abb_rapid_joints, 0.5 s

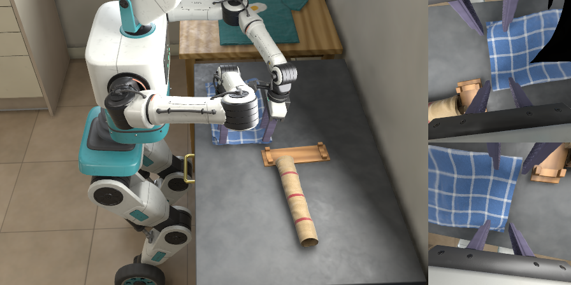R joints 102 19 -113 119 -84 65 -87, 308 -33 800, -7 5 -100, 5 -100 -5, 50. L joints 93 -1 -106 67 -74 83 -112, 454 -29 799, -16 5 -99, -5 100 6, 50. Torso joints 287. Base. Camera 276 -1199 1962, 0 70 -72, 100 -2 -1
T_ROB_R: MoveAbsJ [102.3,19.0,-112.5,119.3,-84.4,65.0,-87.1], vmax, fine, tool0;
T_ROB_R: g_MoveTo 50.4;
T_ROB_L: MoveAbsJ [92.7,-0.5,-105.5,67.4,-74.1,83.1,-111.6], vmax, fine, tool0;
T_ROB_L: g_MoveTo 50.1;
Set_torso [286.9];
Set_base [0.0,0.0,0.0];

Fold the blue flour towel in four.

T_ROB_R: MoveAbsJ [99.6,15.3,-114.6,116.5,-87.2,62.9,-86.3], vmax, fine, tool0;
T_ROB_R: g_MoveTo 16.4;
T_ROB_L: MoveAbsJ [90.6,1.3,-107.1,69.5,-75.8,80.3,-110.4], vmax, fine, tool0;
T_ROB_L: g_MoveTo 17.1;
Set_base [-0.2,0.0,0.0];
